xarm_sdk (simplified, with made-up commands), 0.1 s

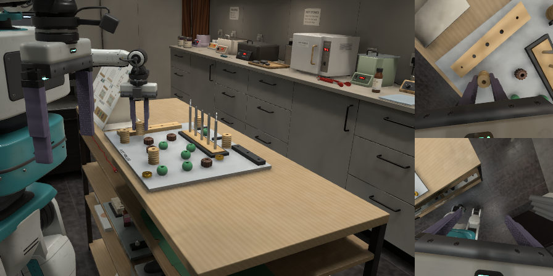R 318 -194 274, 0 0 -100, 0 -100 0, 128. L 166 559 60, 1 0 -100, 98 18 0, 34. Base. Camera 655 -749 493, -16 93 -32, 98 18 3
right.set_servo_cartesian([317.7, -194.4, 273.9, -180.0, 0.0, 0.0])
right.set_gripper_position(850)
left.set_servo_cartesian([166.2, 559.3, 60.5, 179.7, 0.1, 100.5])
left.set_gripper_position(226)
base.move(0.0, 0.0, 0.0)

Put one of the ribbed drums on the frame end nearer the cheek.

right.set_servo_cartesian([317.5, -194.7, 274.0, -180.0, 0.0, 0.0])
left.set_servo_cartesian([186.3, 568.3, 99.1, 180.0, 0.1, 99.7])
left.set_gripper_position(160)
base.move(-0.1, 0.0, 0.0)
